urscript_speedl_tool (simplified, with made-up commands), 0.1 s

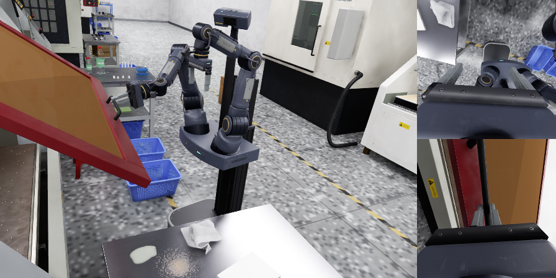R -363 461 1276, -77 18 -60, -17 -98 -8, 14. L -9 374 1341, 0 100 0, -58 0 81, 110. Camera 1686, 4 43 90, 100 -9 0

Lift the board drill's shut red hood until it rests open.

right: speedl(in_tool([0.028, 0.189, -0.139, -0.12, 0.00, -0.02]), a=5)
right: rq_move(254)
left: speedl(in_tool([0.000, 0.000, 0.000, 0.00, 0.00, 0.00]), a=5)
left: rq_move(0)
